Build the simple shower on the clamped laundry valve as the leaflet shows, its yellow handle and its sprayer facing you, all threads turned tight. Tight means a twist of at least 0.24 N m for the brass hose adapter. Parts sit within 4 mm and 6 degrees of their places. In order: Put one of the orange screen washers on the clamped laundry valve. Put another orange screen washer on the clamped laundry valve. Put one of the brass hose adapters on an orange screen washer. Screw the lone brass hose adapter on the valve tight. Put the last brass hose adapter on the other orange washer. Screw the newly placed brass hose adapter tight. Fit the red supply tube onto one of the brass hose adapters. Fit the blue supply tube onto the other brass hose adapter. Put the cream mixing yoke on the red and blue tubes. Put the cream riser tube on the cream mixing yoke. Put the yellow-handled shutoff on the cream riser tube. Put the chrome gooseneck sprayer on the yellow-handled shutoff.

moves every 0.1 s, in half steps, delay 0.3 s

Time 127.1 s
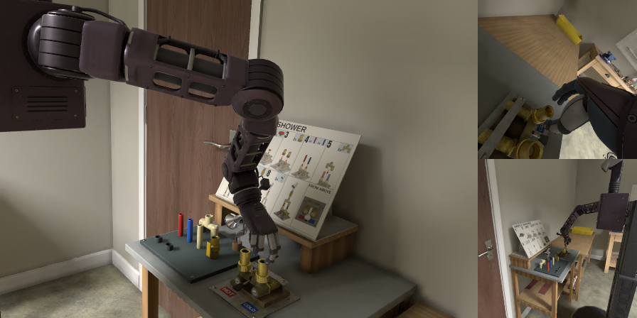C513 R519597454500600500555500417038t512514605i520564606m505565606r492534556l482533549e508506427

R495496503500484500500i500501500
R493494509500464500500
R487490516500432500500
R482490522500406500500
R476492525500390500500e507484469
R474494526500388500500e505506440
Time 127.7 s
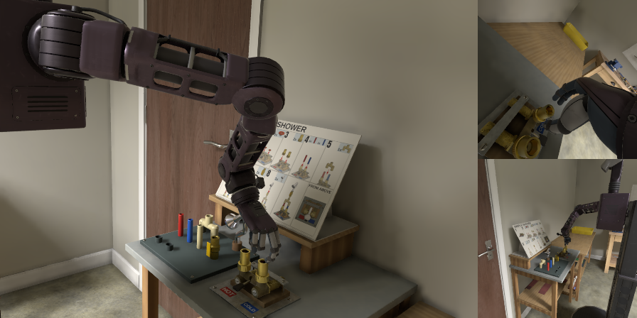C513 R518596455500600500568500426038t512514605i520565606m505565606r492534556l482533549e508505427

R471496530500386500500e501524413
R473498530500386500500e496532398
R476500527500386500500e488532395
R480502523500386500500e489512411
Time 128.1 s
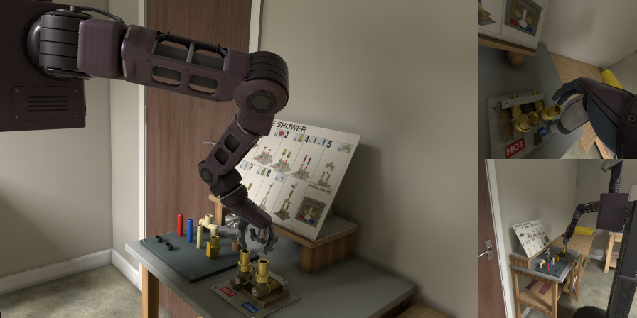C513 R514595460500600499600500491038t512514605i520565606m505565606r492534556l482533549e509503421

R485502516502388500500e495484441
R490504513502386500500e501468470
R495504507500386502500e505460493
R498502502500388502500e508464515
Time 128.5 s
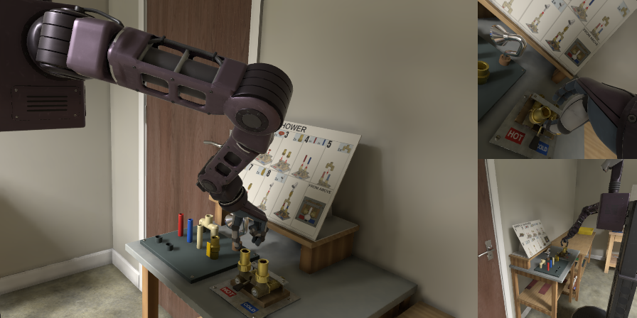C513 R509595465500600499578500563038t512514605i520565606m505565606r492534556l482533549e507508403

R500508500500388502500
R500518498500394500500
R500530498500430500500
R498540498500470502500
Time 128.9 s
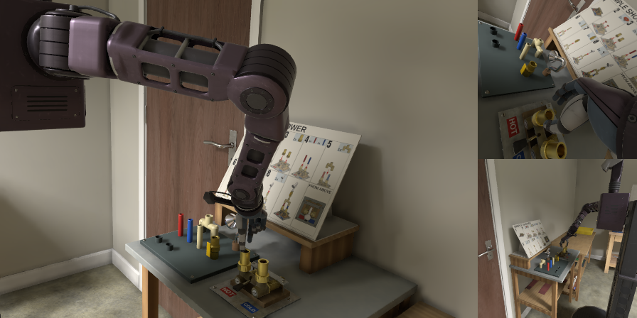C513 R508596466501600500512500599038t512514605i520565606m505565606r492534556l482533549e508501401

R498544500
R498542500
R498534502
R498526502
